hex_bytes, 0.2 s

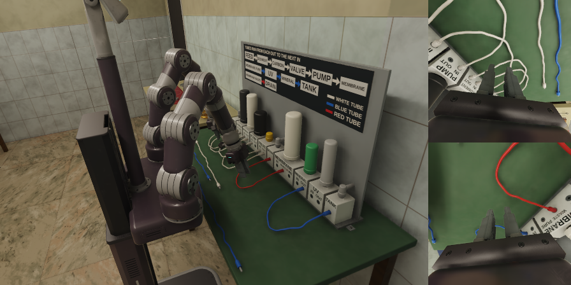R 77 652 963, 29 95 -12, 61 -9 79, 22. L -14 628 1285, 18 96 24, -94 10 31, 23. Base. Camera 759, -4 46 89, 100 9 0

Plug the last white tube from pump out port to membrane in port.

87F6FB7DE8D87EA990C4876C9C083B7447E269DC23800800800
